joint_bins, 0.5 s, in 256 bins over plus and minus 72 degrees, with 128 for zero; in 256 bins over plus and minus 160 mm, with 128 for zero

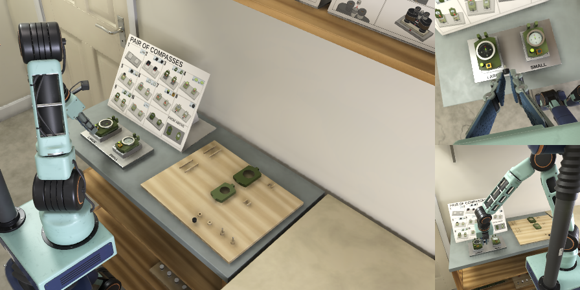R joints -47 18 20 123 -49 39 101, 314 357 112, 42 2 -91, 6 -100 1, 13. Torso joints 352. Base. Camera -271 -859 1147, 53 54 -65, 72 -69 2

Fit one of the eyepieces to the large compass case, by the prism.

111 144 121 121 105 133 160 12 128 128 128 128
